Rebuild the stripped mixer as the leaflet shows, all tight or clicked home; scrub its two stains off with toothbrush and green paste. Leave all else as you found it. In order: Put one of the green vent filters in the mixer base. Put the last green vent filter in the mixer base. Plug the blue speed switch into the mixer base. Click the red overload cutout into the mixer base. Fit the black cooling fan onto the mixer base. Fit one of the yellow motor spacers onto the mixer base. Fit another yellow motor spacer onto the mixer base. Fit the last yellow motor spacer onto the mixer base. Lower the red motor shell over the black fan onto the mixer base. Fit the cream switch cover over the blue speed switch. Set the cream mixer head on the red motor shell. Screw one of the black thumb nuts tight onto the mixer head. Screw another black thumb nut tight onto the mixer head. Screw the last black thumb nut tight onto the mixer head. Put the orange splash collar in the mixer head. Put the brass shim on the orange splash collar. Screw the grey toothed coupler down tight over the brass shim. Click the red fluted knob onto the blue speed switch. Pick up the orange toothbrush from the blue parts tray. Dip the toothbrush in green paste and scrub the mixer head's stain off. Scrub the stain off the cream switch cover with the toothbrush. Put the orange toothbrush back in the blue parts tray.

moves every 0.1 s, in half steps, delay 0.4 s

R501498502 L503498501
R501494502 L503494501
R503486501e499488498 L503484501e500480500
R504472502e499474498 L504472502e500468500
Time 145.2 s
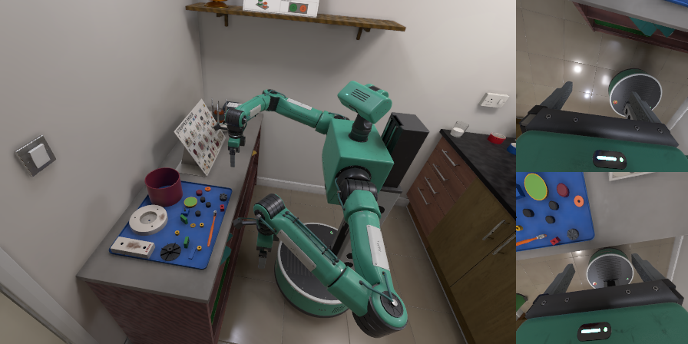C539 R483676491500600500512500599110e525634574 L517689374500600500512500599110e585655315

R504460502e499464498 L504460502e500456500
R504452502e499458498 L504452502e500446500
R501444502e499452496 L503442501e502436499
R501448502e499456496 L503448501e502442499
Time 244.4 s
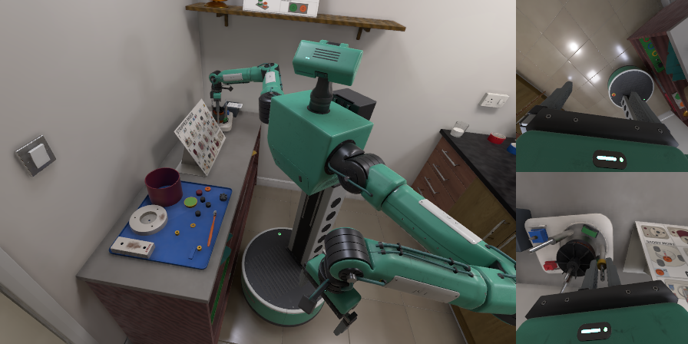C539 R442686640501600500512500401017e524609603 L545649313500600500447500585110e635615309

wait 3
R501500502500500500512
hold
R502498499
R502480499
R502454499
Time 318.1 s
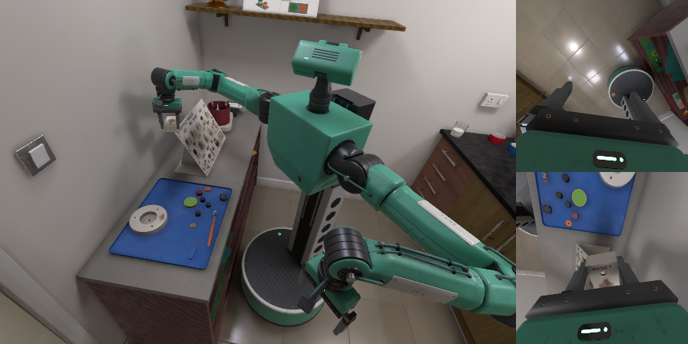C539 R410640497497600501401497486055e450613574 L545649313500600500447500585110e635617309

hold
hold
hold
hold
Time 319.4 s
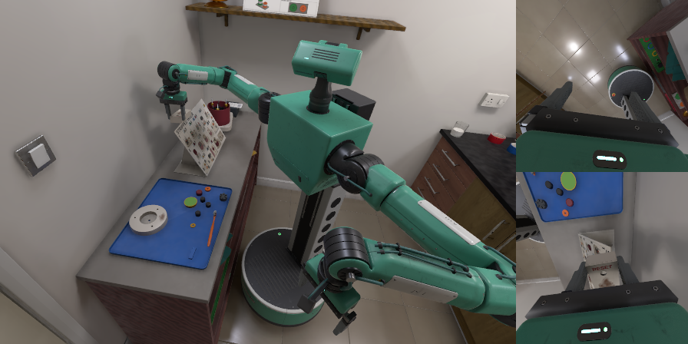C539 R412640515500600502400500507055e465612586 L545649313501600500447500585110e635616309

B465473500
B458467501
B455464501
B456465500
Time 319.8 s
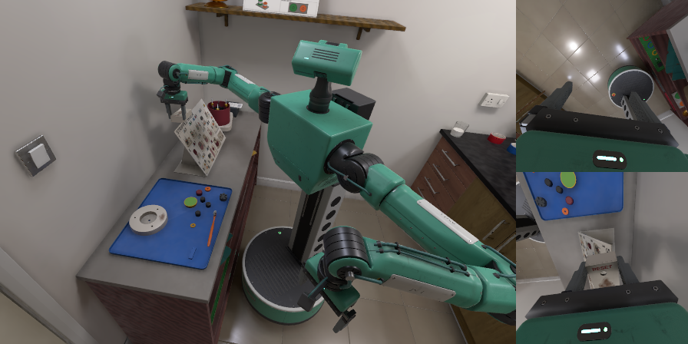C539 R412640518500600502400500507055e466612589 L546650316501600501447500585110e636617312

B459468500
B467474500
B477482500
B488491500
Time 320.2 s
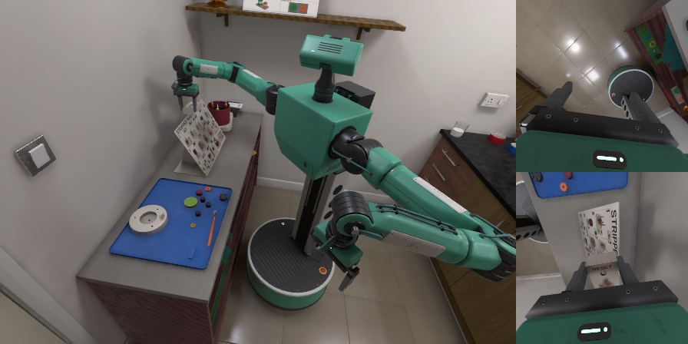C539 R421640542500600501400500507055e473612609 L555649340500600500447500585110e644617333

hold
hold
hold
hold
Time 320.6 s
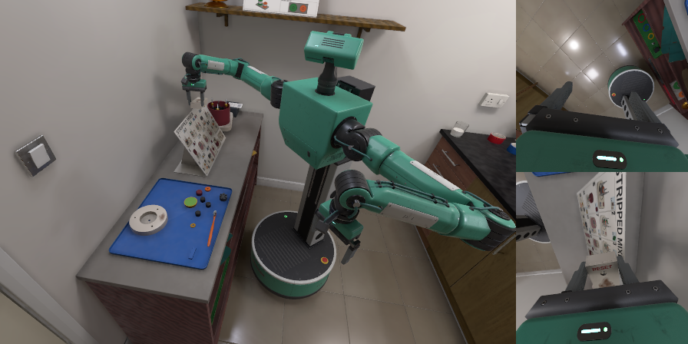C539 R427640557500600501400500507055e479612627 L561649355500600500447501585110e650616350

hold
hold
hold
hold
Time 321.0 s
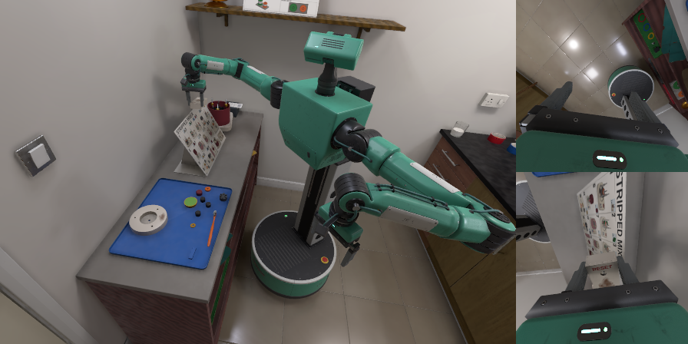C539 R426640555500600502400500507055e479612627 L560650354501600500447500585110e650616351

R502496528500508500500
R504492558501516497500
R504490587499524496500
R502490605501528494500
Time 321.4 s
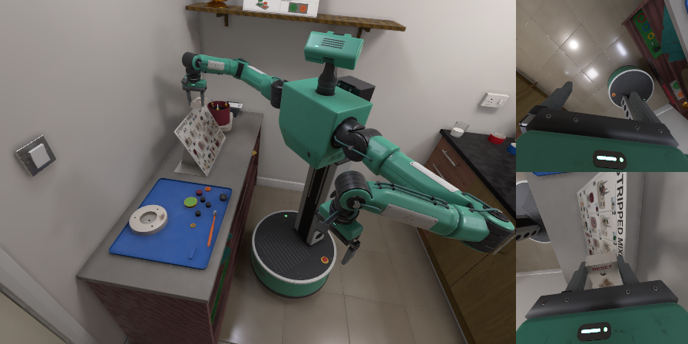C539 R427640556500600501400500507055e480612628 L560649355500600500447500585110e650616351

R500492616502534496500
R501492618502538496500
R502494620504538495500
R502496620504538495500e550468516
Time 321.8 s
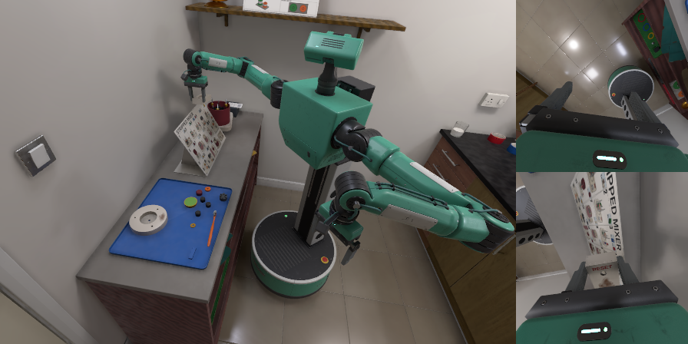C539 R427639570503600501402502521055e487611632 L560649355500600500447500585110e650617351

R500500619504538495500e550442512
R501500618504538495500e548424506
R501502618504536495500e537416497
R501504618505536494500e523438494
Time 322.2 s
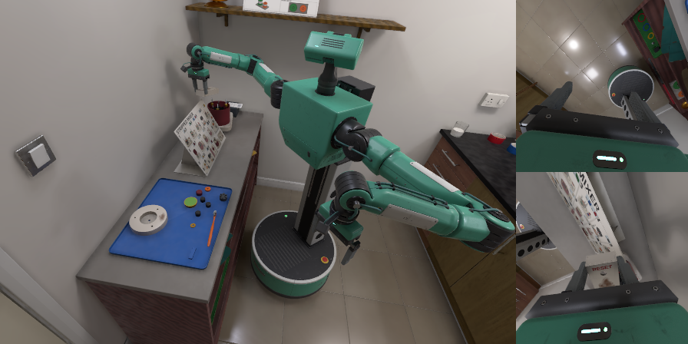C539 R426638596507600501412506547055e500609638 L560649355500600500447500585110e650616351

R501508618507538495500e509472496
R500514616507538495500e499496498
R501520618507538495500
R500526616507538495500
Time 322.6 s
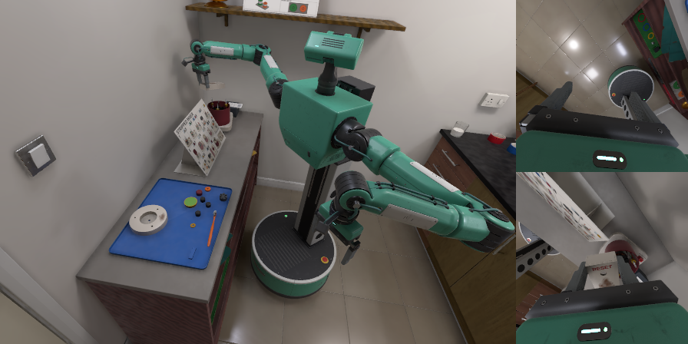C539 R426639623512599500429508570055e511594640 L560649355500600500447500585110e650616351

R501534614508538494500
R501542611508538494500
R501554604508540494500
R501566597508542494500
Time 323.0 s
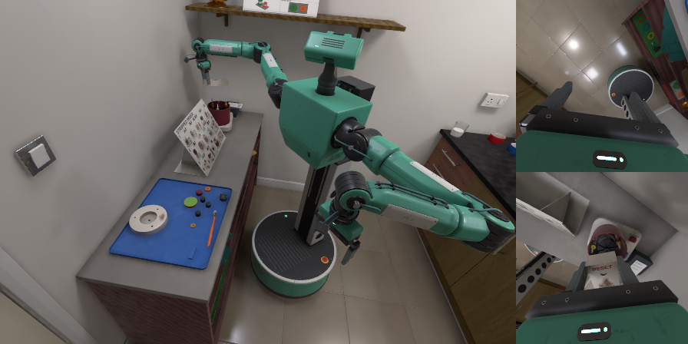C539 R426643649516599500452507588055e511591639 L560649355501600500447500585110e650616351

R500580578509536496500
R501588558508528497500
R503578532506516498500
R502562513503508498500
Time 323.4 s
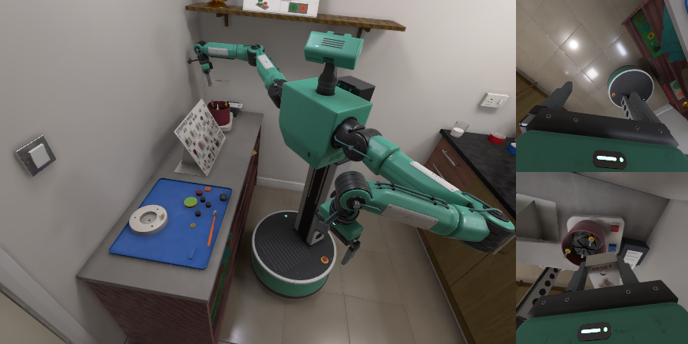C539 R426651670520598500477505597055e503594637 L560649355500600500447500585110e650616351

R501532502
R501510497500500500500
hold
hold
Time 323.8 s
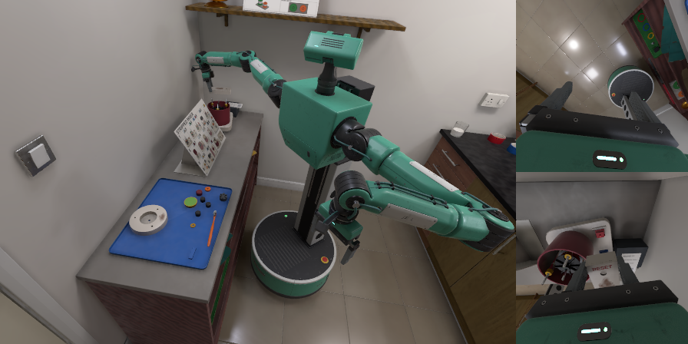C539 R426670684522597501499500600055e493602634 L560649355501600500447500585110e650616351

hold
hold
R503496498
R503496498
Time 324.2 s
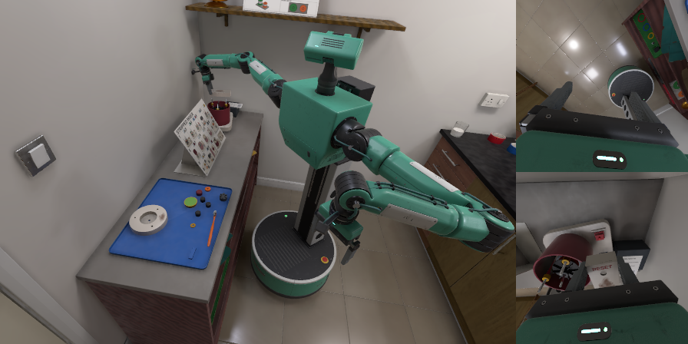C539 R426673684523597501500499600055e491604634 L560649355501600500447500585110e650616351

R503496498
hold
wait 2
R502502496
R503512493499500503500
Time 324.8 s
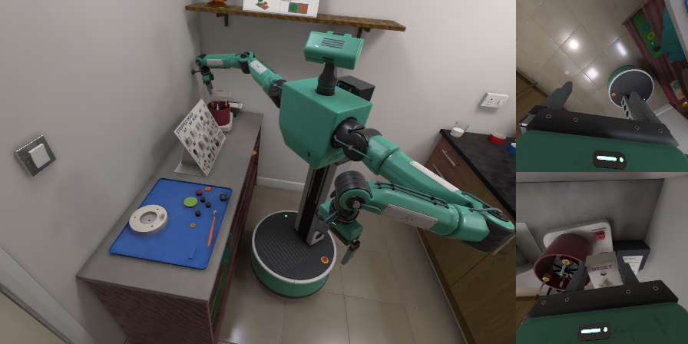C539 R426673683523597501499500600055e491604634 L560649355501600500447500585110e650616351

R502538496
R504562499
R502576499
R501578502
R503576501
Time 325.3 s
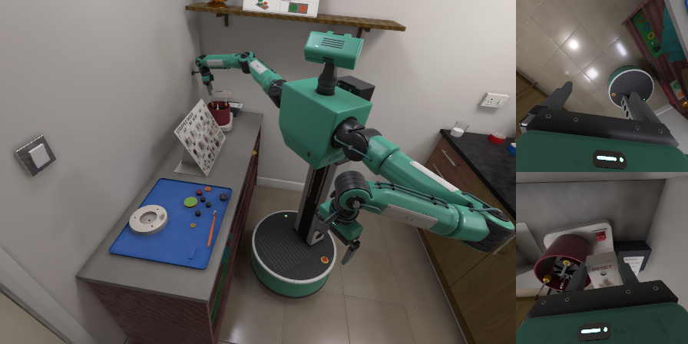C539 R426675683522598500499500600055e492604634 L560649355501600500447500585110e650616351

R503570501
R503548501
R503524501
R504506499
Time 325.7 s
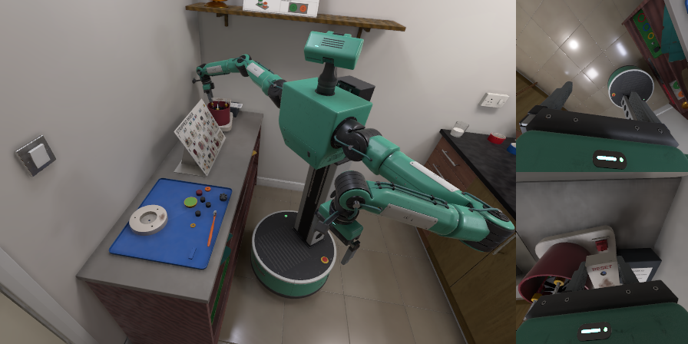C539 R426691683521598500499500600055e487609632 L560649355501600500447500585110e650616351

hold
hold
hold
R502498499
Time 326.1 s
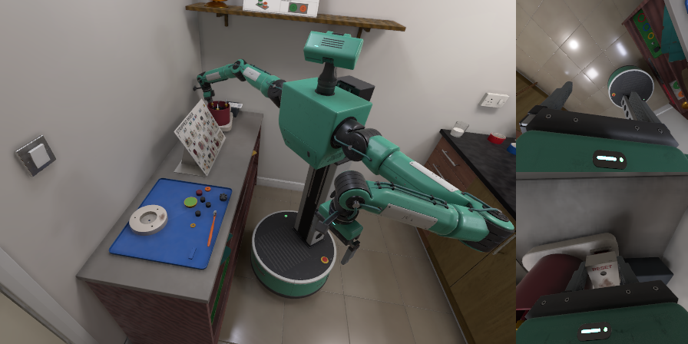C539 R426702683521598501499500600055e483614630 L560649355501600500447500585110e650616351

R502502499
R500506500
R500508500
R503508501
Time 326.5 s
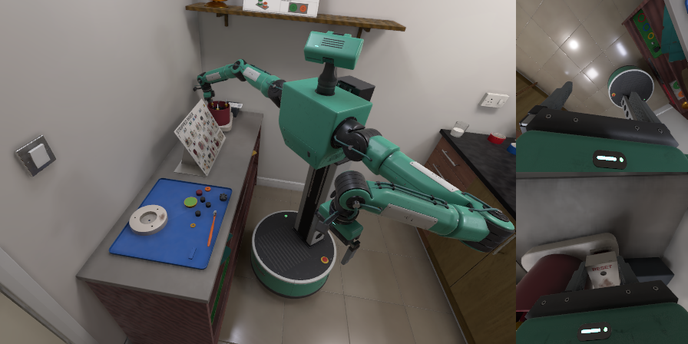C539 R426702683521598501499500600055e483614630 L560649355501600500447500585110e650616351

R504506499
R504506499
R503506501
R503506501
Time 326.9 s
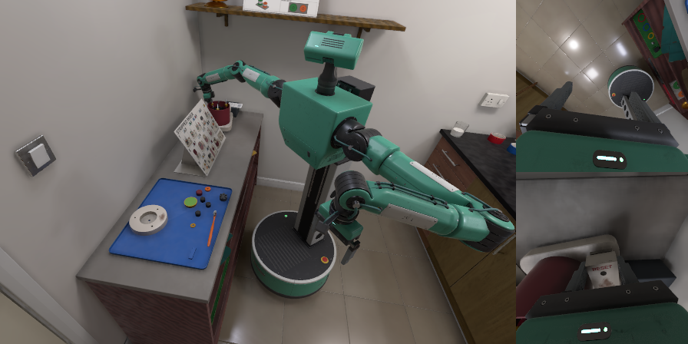C539 R425704683521598500499500600055e482616629 L560649355501600500447500585110e650616351

R502506499
R502506499
R502506499
R502506499
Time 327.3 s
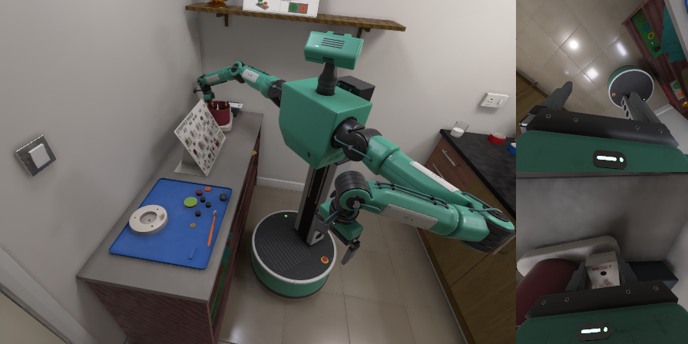C539 R426706683521598501499500600055e481617628 L560649355501600500447500585110e650616351

R502506499
R502506499
hold
R502504499
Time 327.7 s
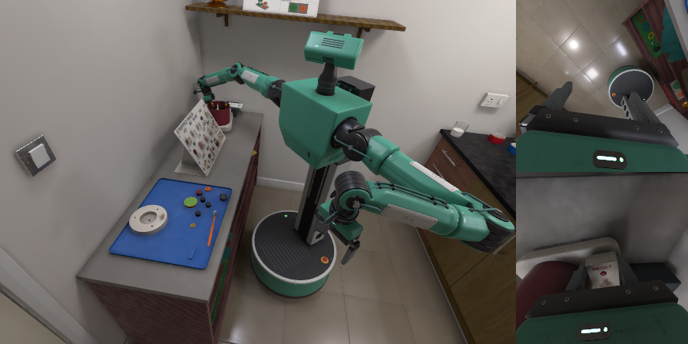C539 R426708683521598501499500600055e480618628 L560649355501600500447500585110e650616351

hold
hold
R501498502
hold
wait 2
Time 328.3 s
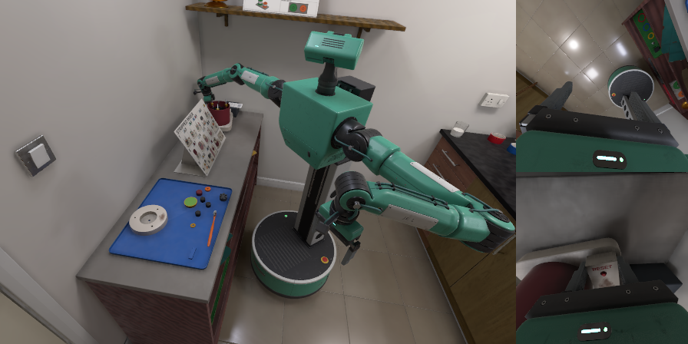C539 R426709683521598501499499600055e479619627 L560649354500600500447500585110e650616351

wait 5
R502498499500500500510
hold
hold
hold
R503482501
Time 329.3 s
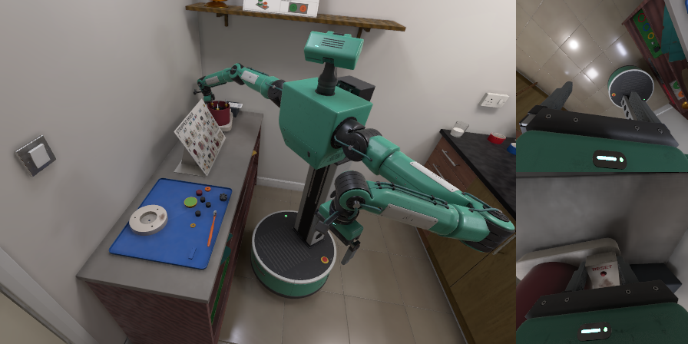C539 R426709683521598501499499600055e480619627 L560649355501600500447500585110e650616351

R503458501
R504428499
R503402498
R502386492500498500500
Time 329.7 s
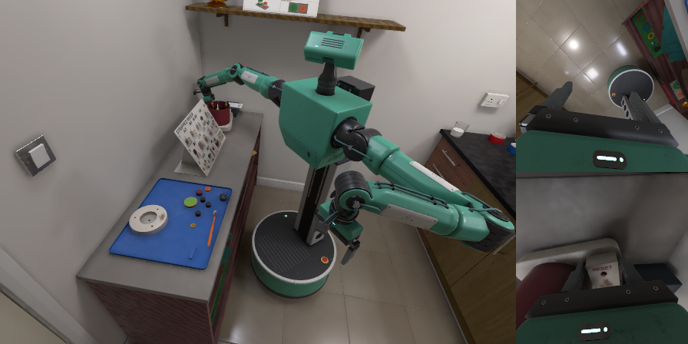C539 R425709683521598501499499600065e479619627 L560649355501600500447500585110e650616351

R502382482498494501500
R502386464497488502500
R501392446496482501500
R502404426494474502500e552456515
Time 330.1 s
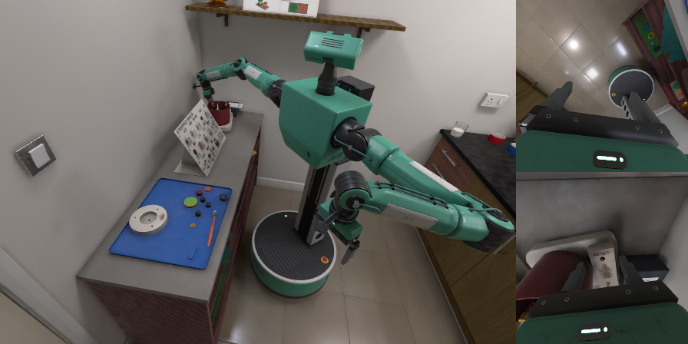C539 R425695683521598501499499600065e485611631 L560649355501600500447500585110e650616351

R503418408494468502500
R503432398491464501500
R502444390488460501500
R501456385489458502500
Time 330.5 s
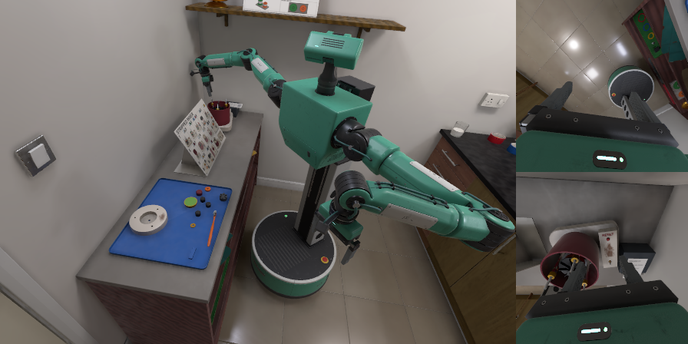C539 R425671676521598501491501600065e496598635 L560649355501600500447500585110e650616351

R502464382491460501500e515496504
R502470380491460501500
R501478378491460501500
R501484378491462501500
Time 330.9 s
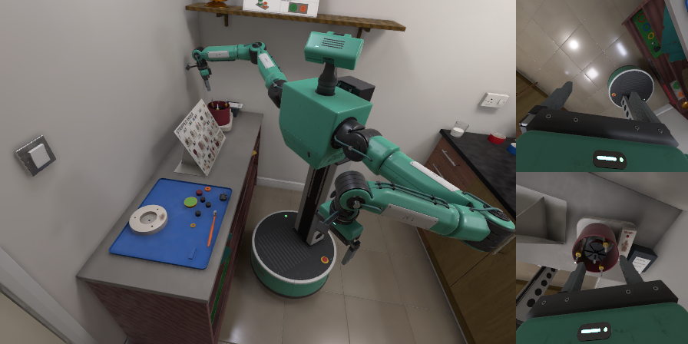C539 R425655655519598501465506593065e506590637 L560649355501600500447500585110e650616351

R501488378491462501500
R501492378491462501500e472526498
R501494378491462501500e463536496
R501498378492464503500
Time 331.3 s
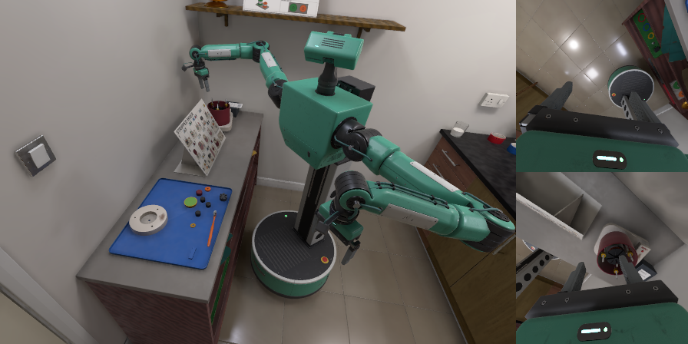C539 R425648629517599502439509578065e508589638 L560649355501600500447500585110e650616351

R501500378492464503500
R501502378494462502500
R502504380494462502500
R500504384494468502500
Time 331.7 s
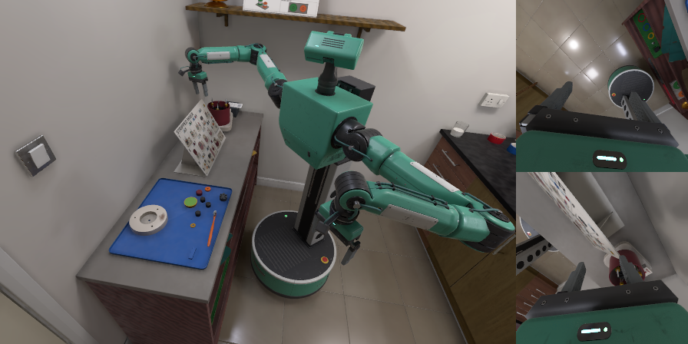C539 R425646603515599501419511557065e503593637 L560649355501600500447500585110e650616351

R501506388495478503500
R502506404497488502500
R502506426498492501500
R503504454
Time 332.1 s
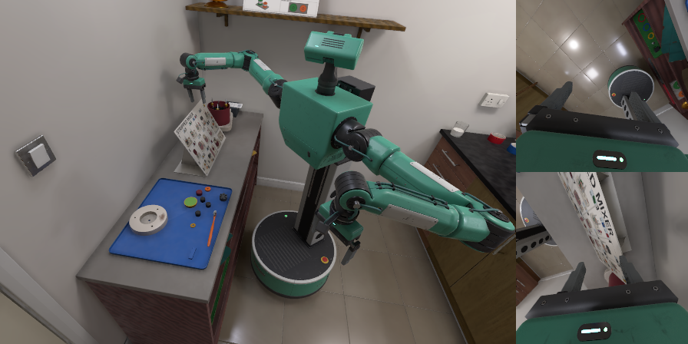C539 R424647576513599501406512532065e490603633 L560649355501600500447500585110e650616351

R502502482
hold
L504498502
hold
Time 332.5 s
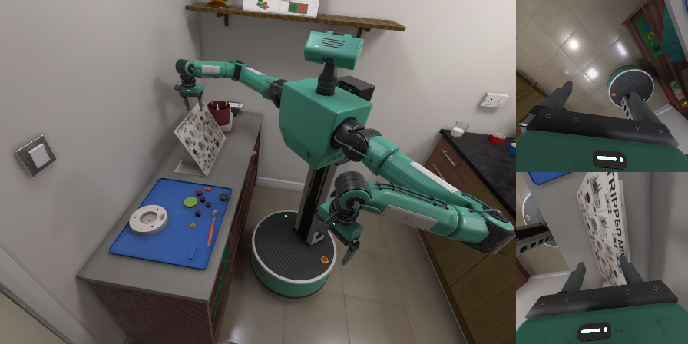C539 R424648556511599500403511520065e476615625 L560649354501600500447500585110e650617351

hold
hold
R502500503
hold
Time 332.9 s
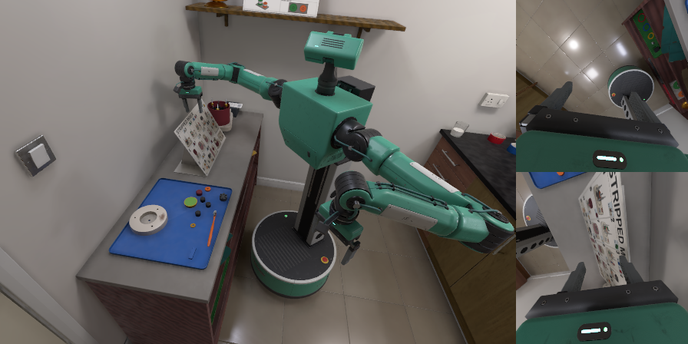C539 R424648552511599500402511519065e474617623 L560649355500600500447500585110e650617351

hold
hold
B503503496
B513510485
B527518470
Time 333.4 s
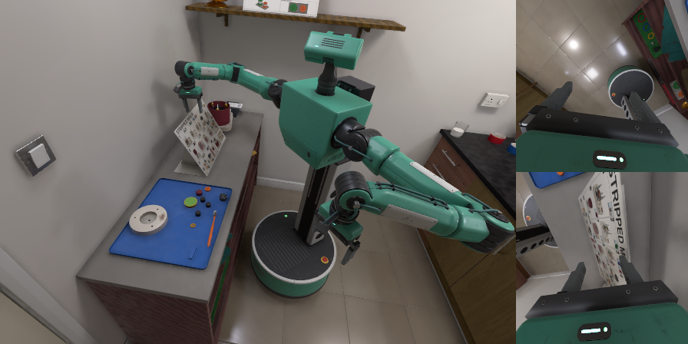C539 R424649553511599500402511519065e474617623 L560649355501600500447500585110e650616351

B537525459
B541528456
B538527458
B530521467
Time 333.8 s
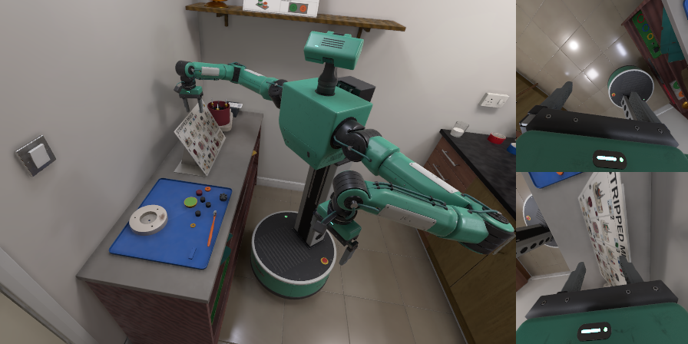C539 R424649553511599500403511520065e475617623 L559649354500600500448500585110e647616347

B517512480
hold
hold
hold
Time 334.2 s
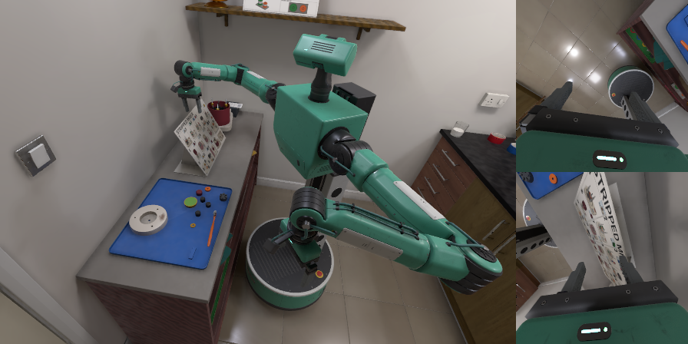C539 R423649553511599499406511533065e483617617 L529650338501600501460500592110e618616322

hold
hold
hold
hold
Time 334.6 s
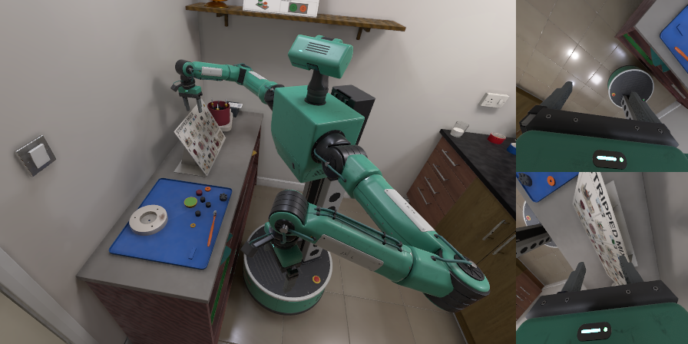C539 R424648556511599498408511537065e486616616 L522649336500600500463500593110e610617316

hold
hold
hold
R491498472498488501488
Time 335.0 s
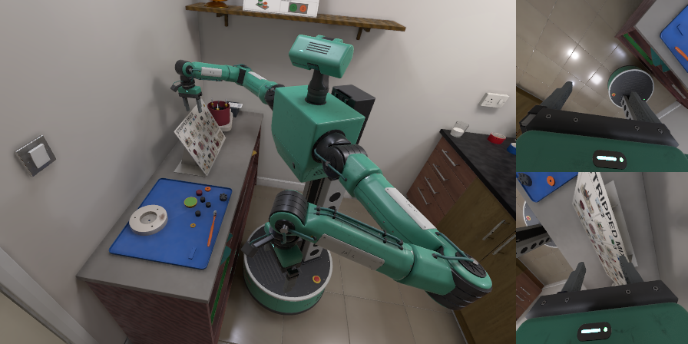C539 R423649555511599498408511536065e485617616 L522649336501600500463500593110e610616316

R480496443497476502500
R471498416497466502500e420546444
R463498397497464502500e413528434
R461500386498470504500e410500426
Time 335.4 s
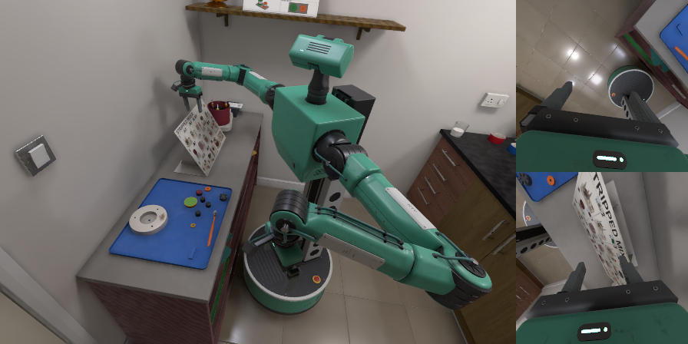C539 R423649555511599498408511537065e485617616 L522649336501600500463500593110e610616316

R460502382498478504500e418484427
R460506382498486504500e423472424
R458510383498490504500e429460422
R458514386499494506500e433476413
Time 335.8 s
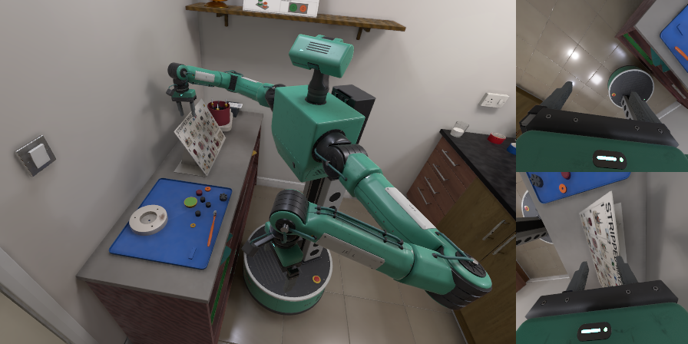C539 R417648538510599498402510515053e470625605 L522649336501600500463500593110e610617316

R459516385499496506500e436496403
R461522386
R459526385
R459532387499500503500
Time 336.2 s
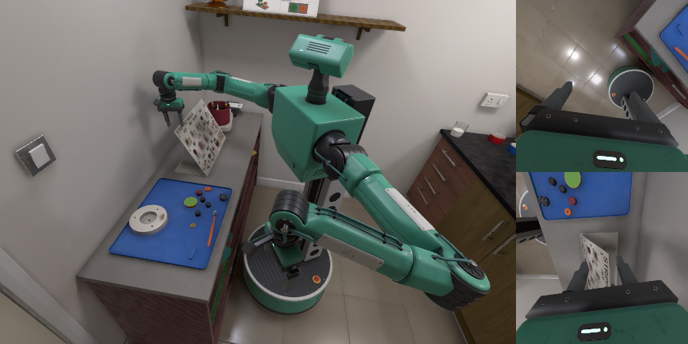C539 R408650512508600499400508501053e453619589 L522649336501600500463500593110e610617316

R460536389499502506500
R461542391498506504500
R462552395499508503500
R462560400499510503500
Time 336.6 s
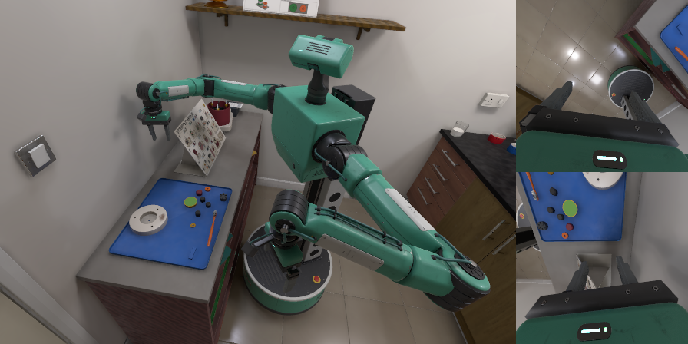C539 R398654487506600500400506499053e440619567 L522649336501600500463500593110e610617316

R465568403498512504500
R468580408498510504500
R470588418499508503500
R474598430499506503500
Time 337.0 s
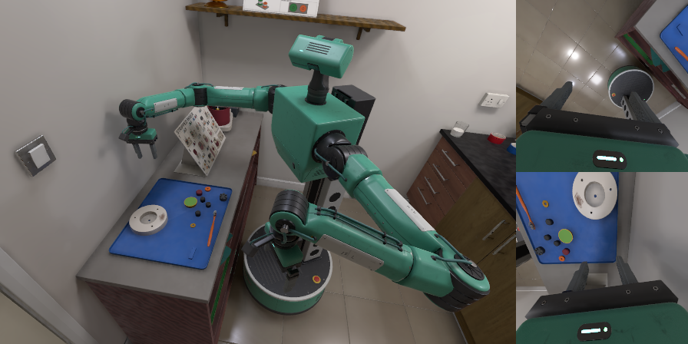C539 R389663462504600500400504502053e433622543 L522649336501600500463500593110e610618316

R479608444
R484616460
R491616472498504501500
R495598486
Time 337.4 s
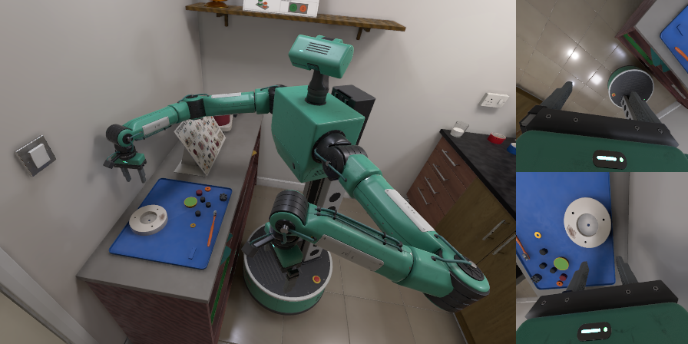C539 R382679442502600500400502509053e433628520 L522649336501600500463500593110e610618316

R499576498
R501544504
hold
hold
